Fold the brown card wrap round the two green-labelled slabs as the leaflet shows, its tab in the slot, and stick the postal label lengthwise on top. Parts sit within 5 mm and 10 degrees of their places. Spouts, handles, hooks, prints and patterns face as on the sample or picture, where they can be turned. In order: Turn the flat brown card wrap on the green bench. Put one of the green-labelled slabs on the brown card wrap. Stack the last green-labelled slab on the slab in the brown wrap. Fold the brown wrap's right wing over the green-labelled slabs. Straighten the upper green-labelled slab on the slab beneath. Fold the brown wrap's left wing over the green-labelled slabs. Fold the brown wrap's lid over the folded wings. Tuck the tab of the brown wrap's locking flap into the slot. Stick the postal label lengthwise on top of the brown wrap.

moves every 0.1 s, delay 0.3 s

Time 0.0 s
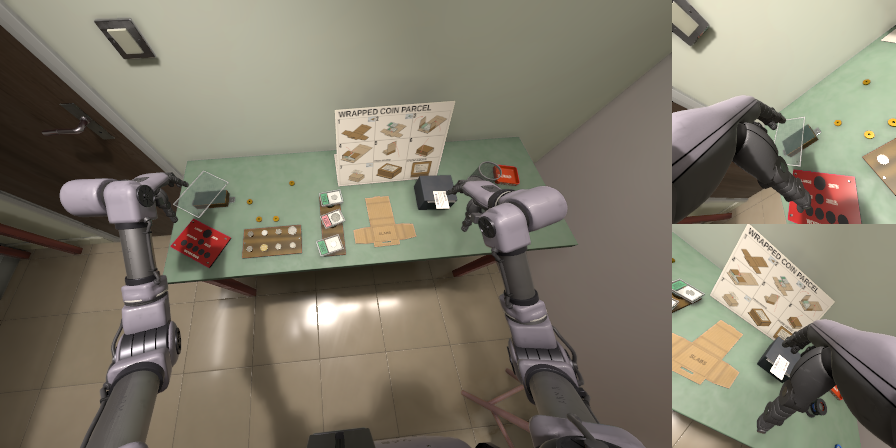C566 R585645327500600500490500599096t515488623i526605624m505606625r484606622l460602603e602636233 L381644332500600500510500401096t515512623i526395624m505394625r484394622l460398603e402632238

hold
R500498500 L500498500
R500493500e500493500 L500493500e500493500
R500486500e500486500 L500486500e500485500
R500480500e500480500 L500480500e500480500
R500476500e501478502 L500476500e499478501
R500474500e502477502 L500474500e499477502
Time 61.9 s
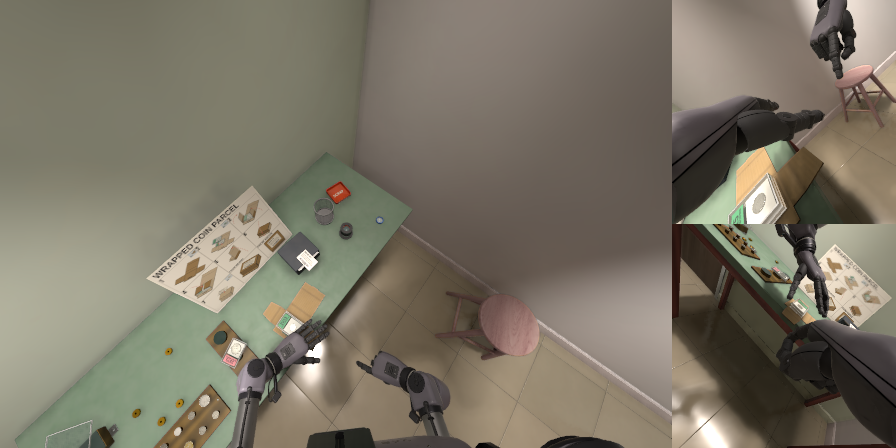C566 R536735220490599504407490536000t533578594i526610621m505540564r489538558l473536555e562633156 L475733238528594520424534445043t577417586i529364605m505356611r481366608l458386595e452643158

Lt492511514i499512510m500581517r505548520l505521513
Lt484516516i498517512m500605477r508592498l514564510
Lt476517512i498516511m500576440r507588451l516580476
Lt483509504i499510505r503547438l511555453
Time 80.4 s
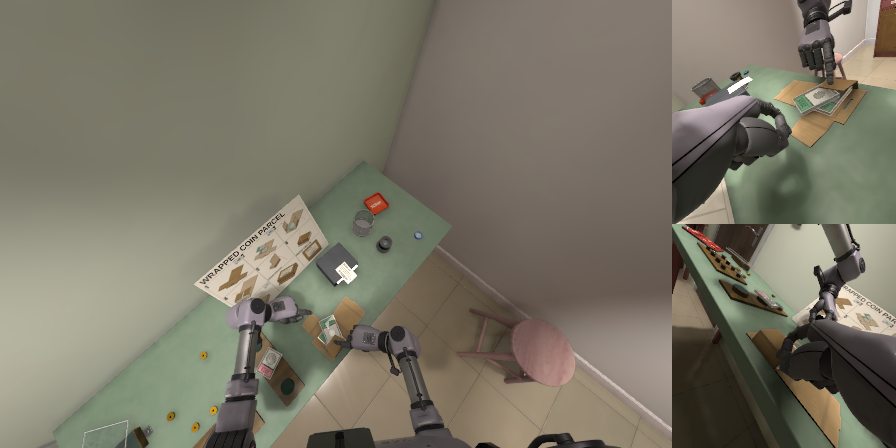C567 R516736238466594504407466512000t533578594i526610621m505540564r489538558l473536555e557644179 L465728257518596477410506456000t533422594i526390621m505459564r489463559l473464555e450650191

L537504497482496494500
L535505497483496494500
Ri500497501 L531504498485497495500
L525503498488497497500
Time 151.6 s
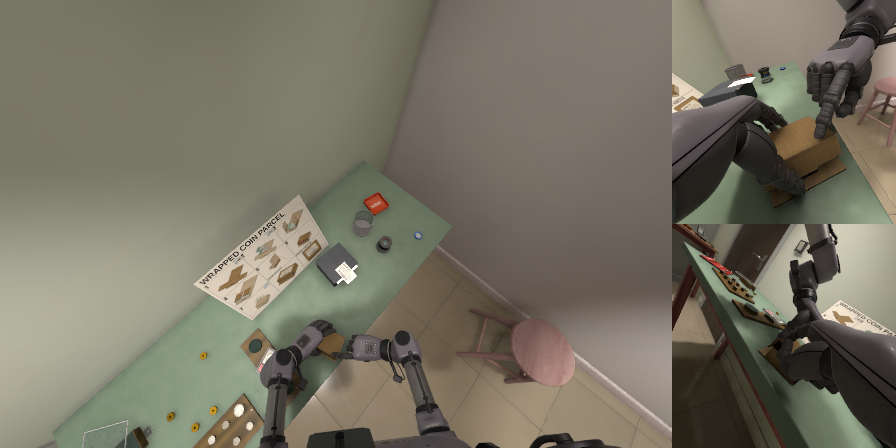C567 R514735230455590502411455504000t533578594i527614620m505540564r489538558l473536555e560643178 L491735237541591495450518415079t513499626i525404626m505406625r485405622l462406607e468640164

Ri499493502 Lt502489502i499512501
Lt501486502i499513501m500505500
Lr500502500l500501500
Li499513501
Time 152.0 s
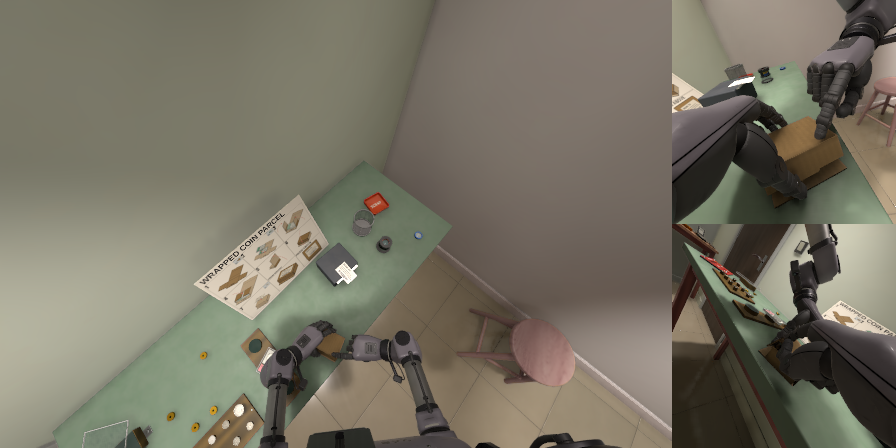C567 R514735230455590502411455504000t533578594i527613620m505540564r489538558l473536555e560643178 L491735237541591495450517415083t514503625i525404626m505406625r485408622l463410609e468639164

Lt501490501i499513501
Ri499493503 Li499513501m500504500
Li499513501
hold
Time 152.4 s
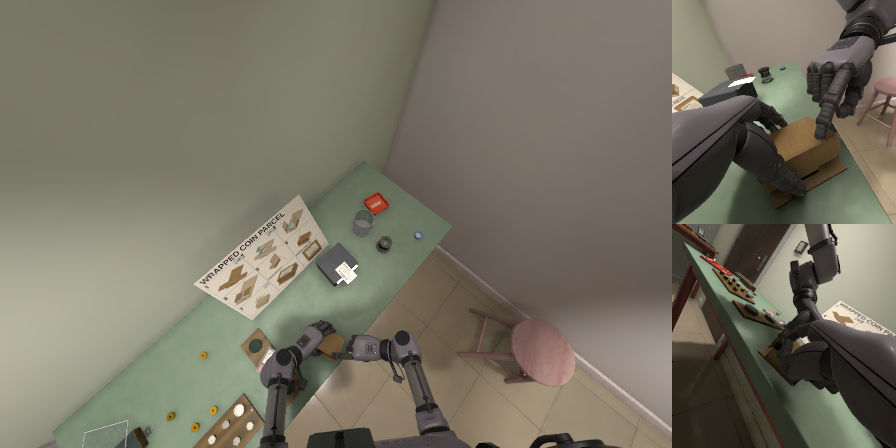C567 R514735230455589502411455504000t533578594i527612620m505540564r489538558l473536555e560643178 L492735237541591495450518415079t513500626i525405626m505407625r485410622l464414610e468639164

Ri499492503
Ri499491504
hold
Ri499490504
hold
Lt501489501i500513501
R500505501i499491503 Lt501483501i499516501m500505500
R500510501 Lt501482501i499516500
R501513501 Lt502481501i499517500m500506500r500502500
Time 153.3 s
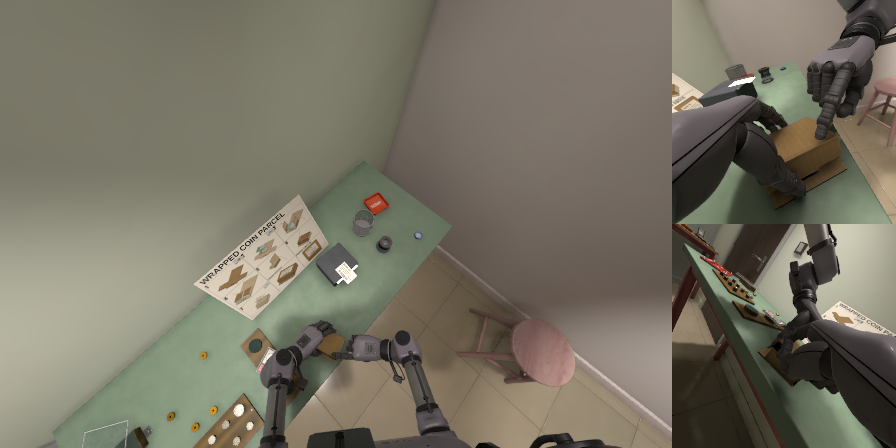C567 R514735230455589502411455504000t533578594i527611621m505540564r489538558l473536555e560643178 L492735238541591495450518415079t513501626i525406626m505408625r485410622l464415610e468639164

R501514502i499490503 Li499516500l499497499
R501510501i499493502 Li499516500m500506500r500502500l500498499
Ri499490503 Lt502480500i499516500
Ri499487504
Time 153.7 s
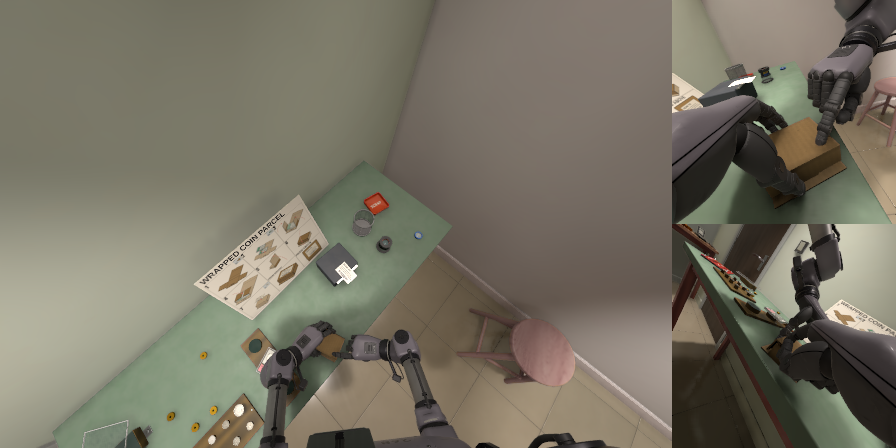C567 R515739230455589502411454504000t533578594i527613620m505540564r489538558l473536555e560645181 L492735237541591495450517415077t513500626i525408626m505409626r485411622l464414610e468639164

hold
Li500515501r500503500
R499505500
Ri499486505 Lt503478501i500516500
R499502501 Lt503472500i499519500m500507500r500503500
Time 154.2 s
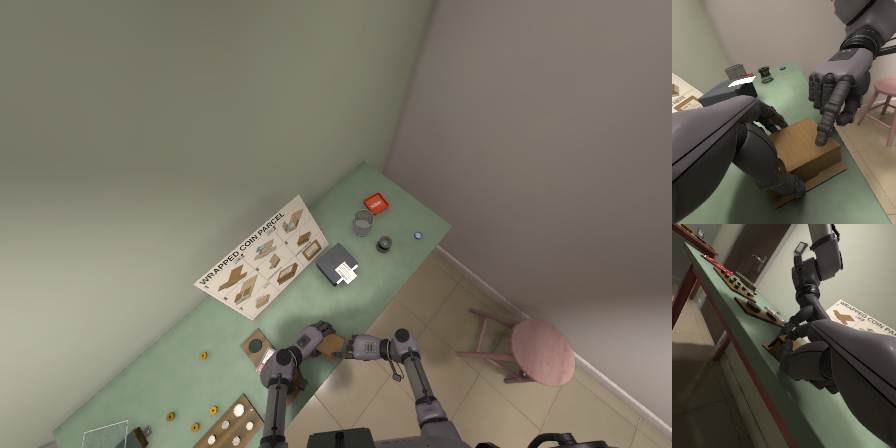C567 R514739230453589502412453504000t533578594i527615619m505540564r489538558l473536555e561645182 L492735237541591495450518415077t513501625i525408626m505410626r486412622l464416611e468639164

R499498501i498485505 Li499519500
R499497500i498485505 Lt503471499i499520499l499497499
R500498500i498485505 Li499520499
Li499520499m499508499r500504500
hold
R501502501
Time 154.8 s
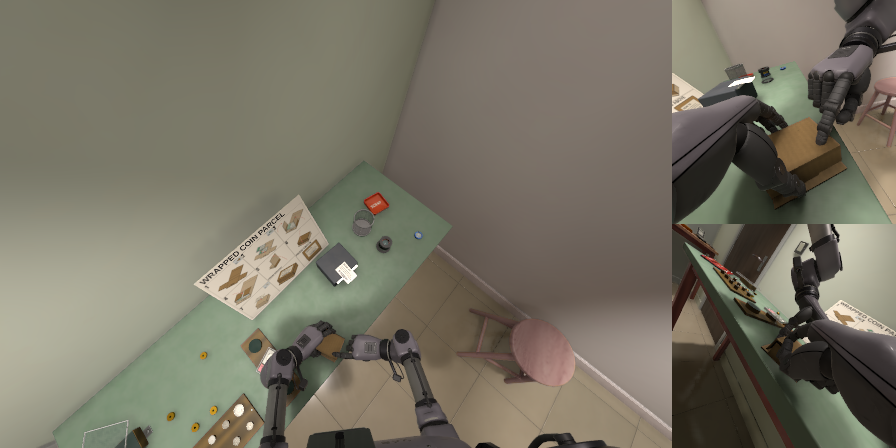C567 R514738230455589502411455504000t533578594i526609621m505540564r489538558l473536555e560644180 L492735237541591495450518415077t513501625i525408626m505410626r486412622l464416611e468639164

Ri499489503 Li499520500m499507500r500503500
hold
Ri499490503
Ri499490502 Li499520500r500503500
R499502501 L498500499i499520500m499507500r500503500 B500498500
R496502500i499491502 L495500499i499520500m499507500r500503500 B500495500
R494502500 L492499499i499521500m499508500r500503500 B500492501
R492502500 L490499499500501500500i500521500m499508500r500503500 B500490501
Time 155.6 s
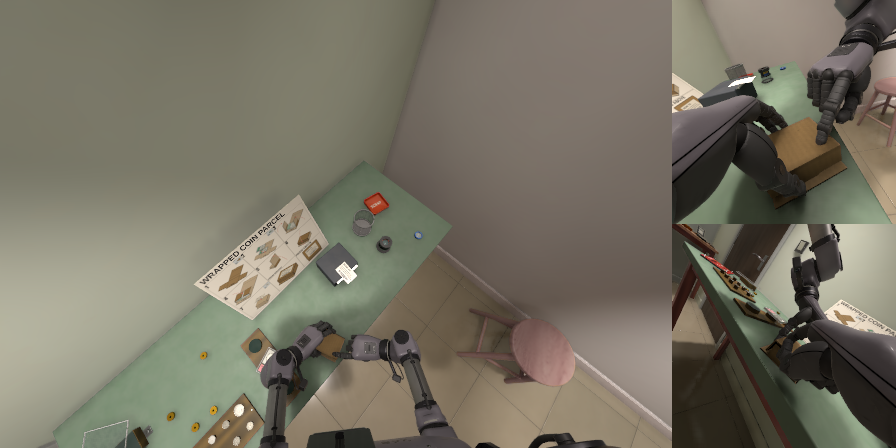C567 R514738230455589502411455504000t533578594i526608622m505540564r489538558l473536555e560644180 L492735237541591495450518415077t513501625i525408625m505410626r486412622l464416611e468639164

R493502500 L491500499i499521500r500504500 B500490501
R495502500 L493500499t501474498i499522499m499509499r500504500l500499499 B500493501
R498502501 Li499522499r500504500l500499499
Ri499491503 Li499522499r500504500l500499499
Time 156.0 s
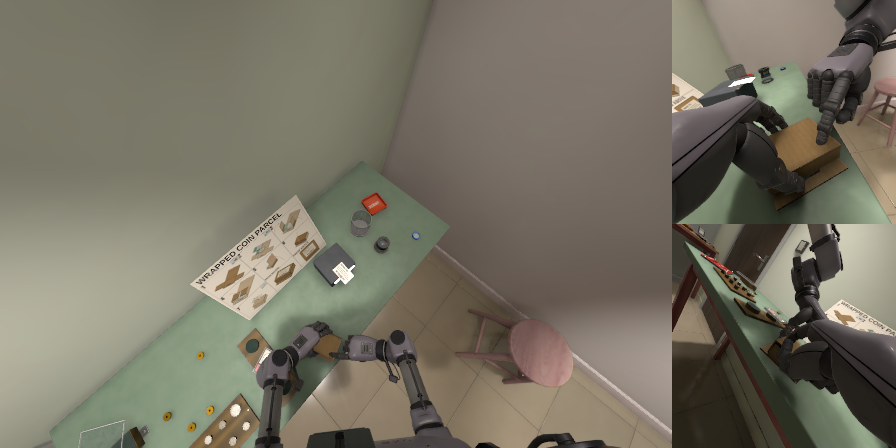C566 R511741228455589502411455504000t533578594i526608621m505540564r489538558l473536555e558647178 L489738235541591495450518415071t514496625i525409626m505411626r486413622l464416610e465643161

Li500522499r500504500l499497498
Ri499492503 Li500522499r500504500l499497498
Ri499493503 Li500522499r500504500l499496498
Li500522499r500504500l499496498
Ri499493502 Li500522499r500504500l499497498
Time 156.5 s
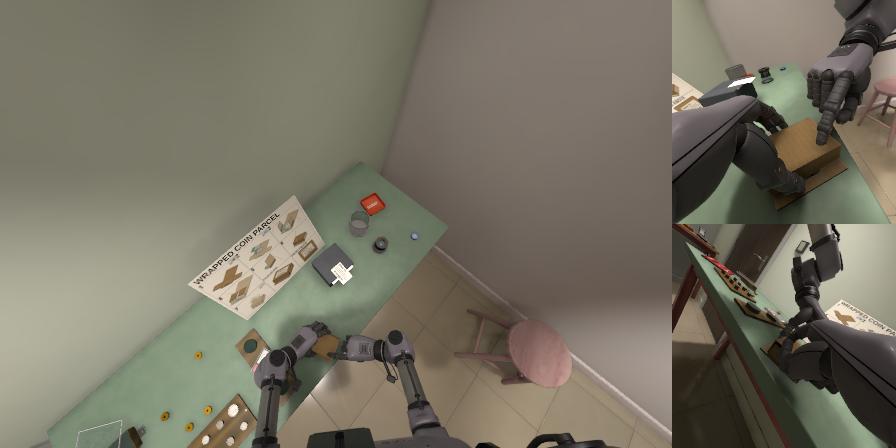C566 R509741226455589502411455504000t533578594i526609622m505540564r489538558l473536555e555648176 L486738233541591495450518415071t514496625i524410626m505412626r486414622l465419611e463644160

Ri499493502 Li500521499r499504500l499497498
Lt500473498i500521499r499504500l499497498
Li500521499r499504500l499496498
R500500500500500500500 L499500500500500500500i500521499r499504500l499496498
R499501500500501499500i499494502 L499499499i500521499r499504500
L499497499500501501500i500521499r499504500
R500502500 L498497499i500521499r499504500
Ri499495501 L499497499i500521499r499504500l499497498
Li500521499r499504500l499497498
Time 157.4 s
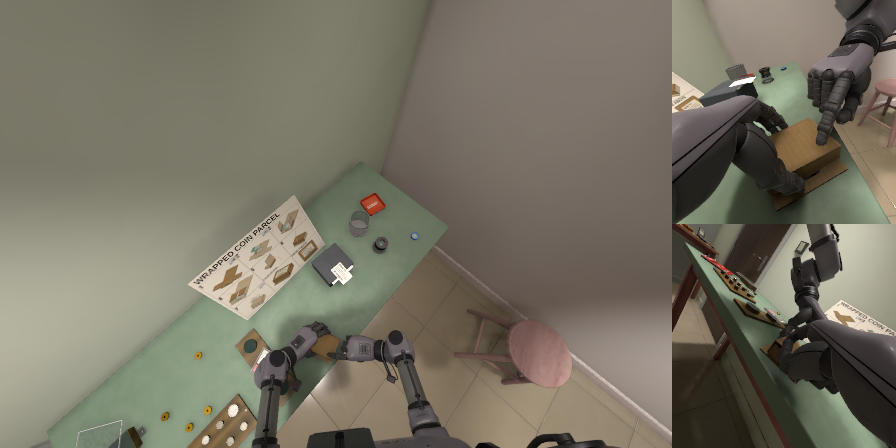C566 R508741226455589502411455504000t533578594i526609622m505540564r489538558l473536555e555648176 L486738233541591495450517415071t513497625i524410626m505412626r486414622l465419611e463644159

Li500521499r499504500l499497498
L500499500i500521499r499504500l499496498
Li500521499r499504500l499496498
Li500521499r499504500
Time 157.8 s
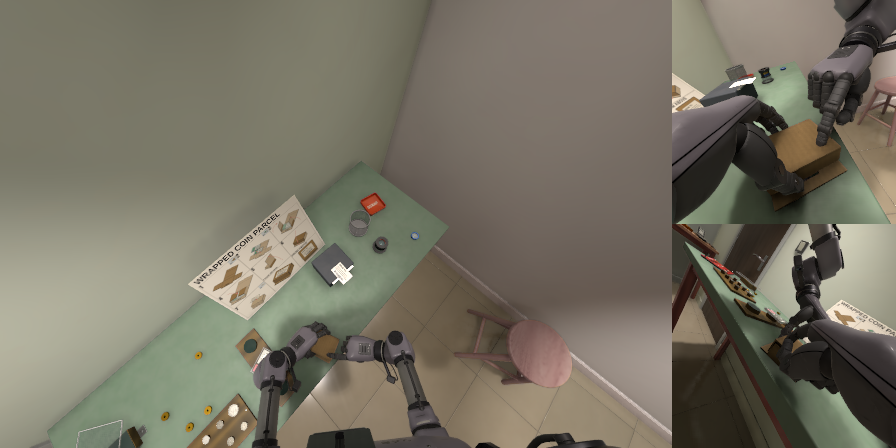C566 R509741225455589502411455504000t533578594i526610621m505540564r489538558l473536555e555648176 L486738233540591495450517415071t513497625i524410626m505412626r486414622l465419611e463643159

Lt502473498i500521499m499508499r499504500
R500502501 Lt502474498i500520499r499503500l499497498
R500506501 Lt502476499i501519500m499507500r499503500l499497498
R501510501 Lt502477499i501518500m499506500r499503500l499497498
R501511501i499493503 L500500500t502478499i501517500m499506500r499503500l499496498
R500511501i499492503 Li501517499m499506499r499502500l499496498
R499509501501501497500 Lt503478499i501517499m499506499r499502500
Ri499488505 L500499499t504479500i501516500m499505500r499502500
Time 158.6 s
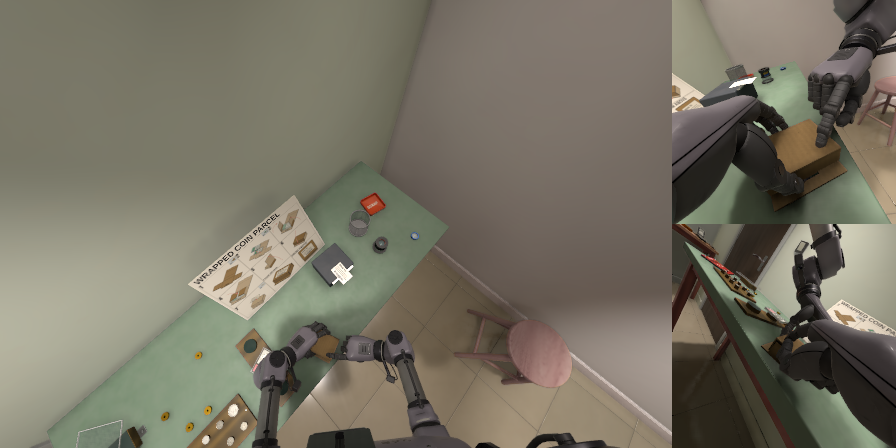C566 R509743226454589501411454504000t533578594i527615619m505540564r489538558l473536555e556649178 L486738233540591495450517415071t512497625i524410626m505412626r486414622l465419611e463643159

Ri498486506 Li501515500m499505500r498502500
Ri498484507 Li501515500m499505500r498502500l499497498
Ri498483507 Lt504480500i501515500m499505500r498502500l499497498
R498507500i498482507 Lt504482500i501513500m499504500r498501500l499497498
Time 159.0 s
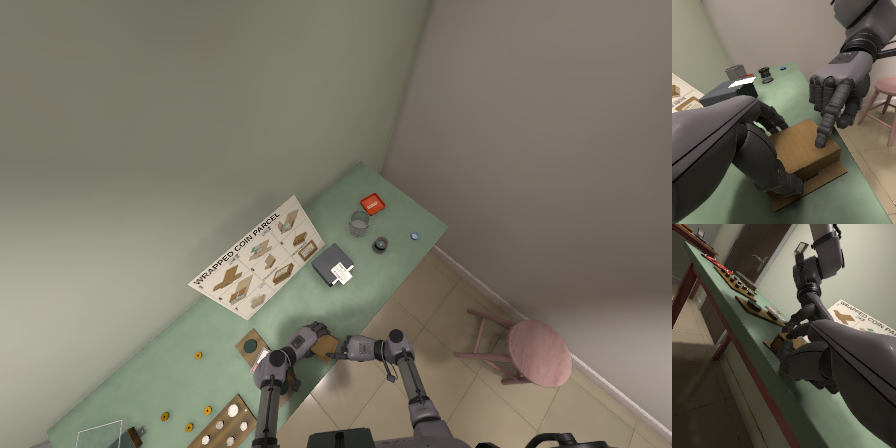C566 R509744226453588502412453504000t533578594i527619617m505540564r489538558l473536555e557649179 L486738233540591495450518415071t512498625i524410626m505412626r486414622l465419611e463644159

R498509500i498481507 Lt504484500i501512500m499503499r498501500l499496498
R499509500i498480508 L500499499t504485500i501512500m499503499r498501500l499496498
Ri498478508 Lt504486501i501511500m499503500r498501500
Li501511500m499503500r498501500
Ri497476509 Lt504487501i501511500m499503500r498501500l499497498
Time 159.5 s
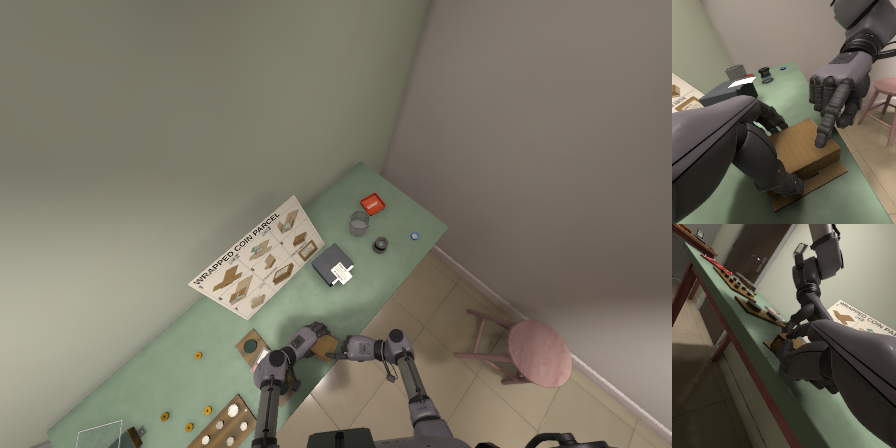C566 R509745226452588502412452504000t533578594i527619617m505540564r489538558l473536555e557649180 L486738233540591495450518415072t512498625i524410626m505412626r486413622l465419611e463644159

Ri497474509 Li501511500m499503500r498501500l499497498
Ri497473509 Li501511500m499503500r498501500l499497498
Ri497472509 L499500499i501511500m499503500r498501500l499496498
Ri497471509 Li501511501m499503500r498501500l499496498
Ri497470509 Li501511501m499503500r498501500
Ri497468509 Li501511500m499503500r498501500
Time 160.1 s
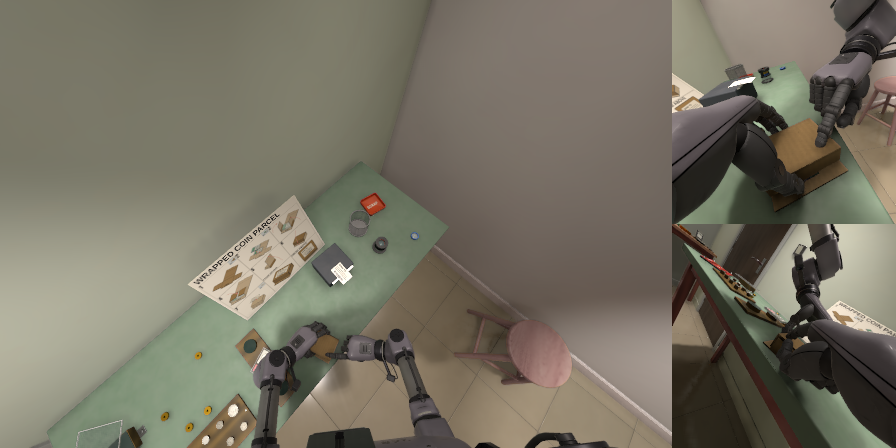C566 R509744226452587502413452504000t533578594i527619618m505540564r489538558l473536555e557649180 L486738233540591495449518416072t513498625i524410626m505412626r486413622l465419611e462644159

Ri497467509 L499500500i501511500m499503500r498501500
Ri497466509 Li501511500m499503500r498501500l499497498
Li501511500m499503500r498501500l499497498
Ri496465508 Li501511500m499503500r498501500l499497498
Lt502488500i501510500m499503499r498501500
R500507500i496464508 L500500499t501494500i501505500m499501500r499500500
R500503500 L501499499t500501500i500500501m500500501l500499500
R500502500i496464507 L501499498t500500501i500501500m500500501
R501503500i497465506 L501499499t500499500i500501500m500501500
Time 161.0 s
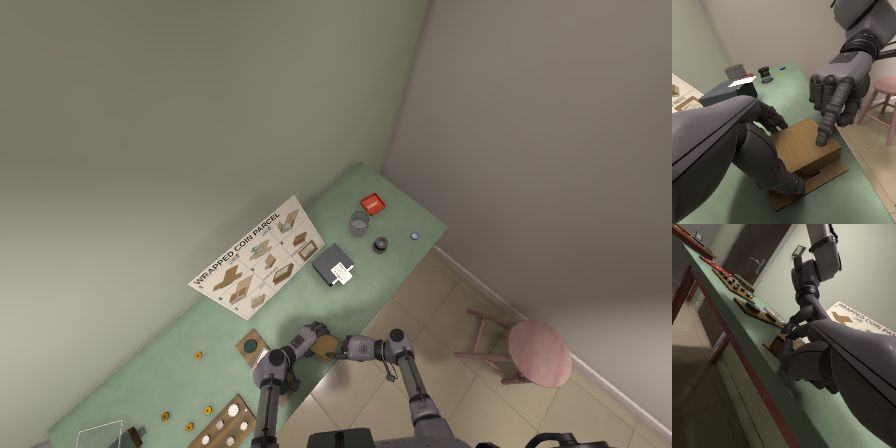C566 R508744226451587502413451504000t533578594i527616619m505540564r489538558l473536555e557649180 L486739233540591495449517416072t514498625i524410625m505411626r486413622l465419611e462644160

R502504500 Lt501500500i500499500m500500499l498490497
Ri497471504 Lt502494500i500503501m500502499l499494498
Ri497473504 Lt502487501i499507501m500504499r500501500l499497499
Lt501485500i499508500r500502500
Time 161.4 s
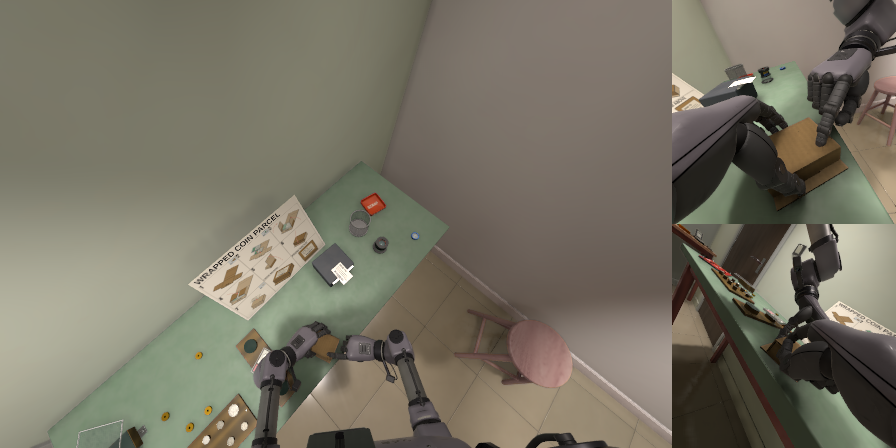C566 R508742226453588502412452505000t533578594i526607622m505540564r489538558l473536555e556648178 L486738233540591495449517415075t513499625i525407625m505410626r486413622l465418611e463644159

Ri497475504 Lt501487500m500505499l499497499
R502504500500499496500 Lt500494500i500503500m500502500r500501500l500499500
R500500500500498496500i498476504 Lt500501500i500500501m500500501r500499500
R501493500 L501499500t500501500i500499500m500499500
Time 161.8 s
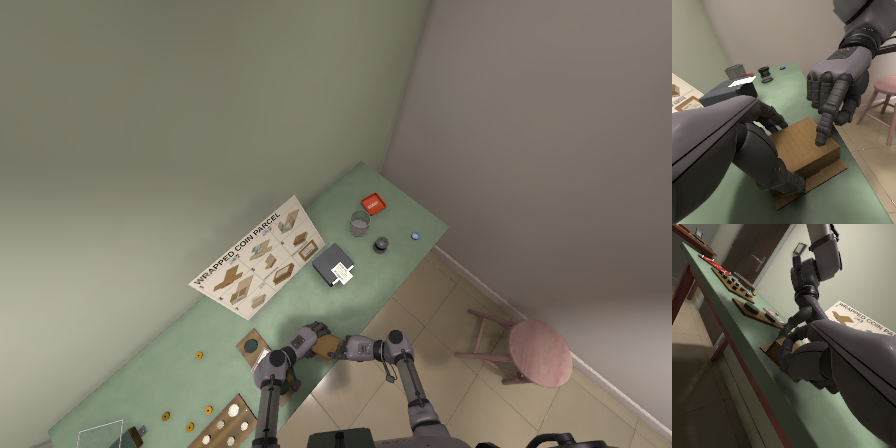C566 R508742226453588502412453505000t533578594i526606623m505540564r489538558l473536555e556648177 L486738233540591495449517415073t514497625i525407625m505410625r486412622l464415610e463644159

R505485498i498481503 L501498500t500501500i500499500m500499500r500499500l500499500
R512480495500502496500i499487501 Lt500501500r500499500l500498499
R520477493500506497500i500498499 L500499501t499502501i500499501m500498500r500498500
R525477491500509498500i502518497 L498494502499500500500t499506501i500495501m500494500r499494500l499494498
